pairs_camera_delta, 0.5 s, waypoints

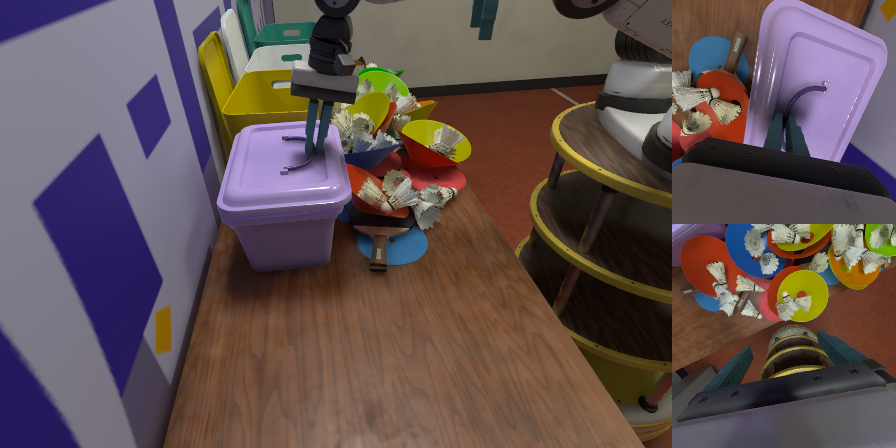R 305 -414 831, 5 80 60, 14 -60 79, 110. L -42 -148 748, -18 80 57, -98 -9 -18, 9. Camera 542, -4 -80 -60

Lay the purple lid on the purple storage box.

R: position x=+0 y=+0 z=+0 | L: position x=-7 y=-3 z=+13 rotation rx=+0.1 ry=-0.2 rz=+0.4 grip=-9
